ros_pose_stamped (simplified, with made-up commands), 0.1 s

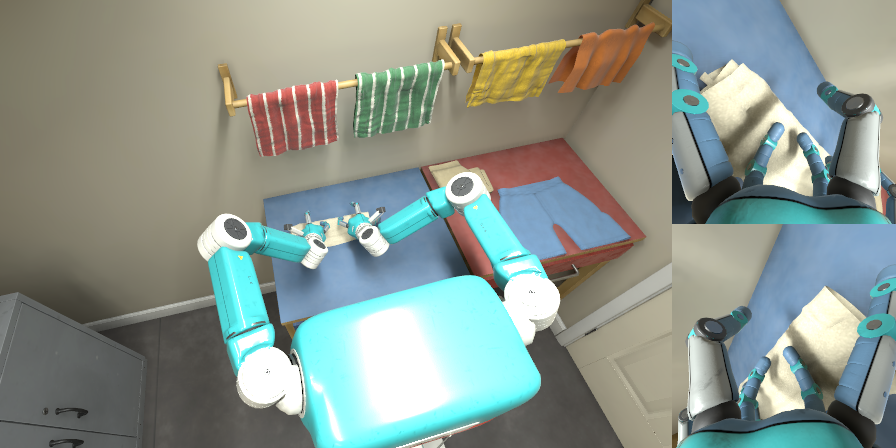R 559 -38 841, 83 10 -55, -56 24 -79, 47, tips 0 -52 124, 98 0 107, 0 8 121, -32 0 123. L 563 98 842, 81 -12 -57, 59 10 80, 48, tips 0 53 124, 97 0 107, 0 -9 122, -31 0 123. Base. Camera -126 147 1868, 55 -10 -83, -25 -97 -5
right_pose: {position: {x: 0.5590, y: -0.0379, z: 0.8412}, orientation: {x: -0.560, y: 0.679, z: -0.256, w: 0.399}}
right_gripper: {position: 0.0467}
right_thumb: {thumb_x: 0.0000, thumb_y: -0.0525, thumb_z: 0.1236}
right_index: {index_x: 0.0979, index_y: 0.0000, index_z: 0.1067}
right_middle: {middle_x: 0.0000, middle_y: 0.0076, middle_z: 0.1213}
right_ring: {ring_x: -0.0317, ring_y: 0.0000, ring_z: 0.1231}
left_pose: {position: {x: 0.5628, y: 0.0977, z: 0.8417}, orientation: {x: 0.616, y: 0.638, z: 0.267, w: 0.376}}
left_gripper: {position: 0.0483}
left_thumb: {thumb_x: 0.0000, thumb_y: 0.0530, thumb_z: 0.1236}
left_index: {index_x: 0.0974, index_y: 0.0000, index_z: 0.1069}
left_middle: {middle_x: 0.0000, middle_y: -0.0087, middle_z: 0.1220}
left_ring: {ring_x: -0.0312, ring_y: 0.0000, ring_z: 0.1230}
base: {forward: 0.0000, left: 0.0000, turn_left: 0.000}

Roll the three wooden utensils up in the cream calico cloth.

right_pose: {position: {x: 0.5689, y: -0.0385, z: 0.8407}, orientation: {x: -0.560, y: 0.679, z: -0.257, w: 0.400}}
right_gripper: {position: 0.0507}
right_thumb: {thumb_x: 0.0000, thumb_y: -0.0517, thumb_z: 0.1236}
right_index: {index_x: 0.0974, index_y: 0.0000, index_z: 0.1071}
right_middle: {middle_x: 0.0000, middle_y: 0.0116, middle_z: 0.1231}
right_ring: {ring_x: -0.0318, ring_y: 0.0000, ring_z: 0.1228}
left_pose: {position: {x: 0.5720, y: 0.0971, z: 0.8412}, orientation: {x: 0.616, y: 0.638, z: 0.267, w: 0.376}}
left_gripper: {position: 0.0515}
left_thumb: {thumb_x: 0.0000, thumb_y: 0.0526, thumb_z: 0.1235}
left_index: {index_x: 0.0974, index_y: 0.0000, index_z: 0.1071}
left_middle: {middle_x: 0.0000, middle_y: -0.0126, middle_z: 0.1238}
left_ring: {ring_x: -0.0313, ring_y: 0.0000, ring_z: 0.1228}
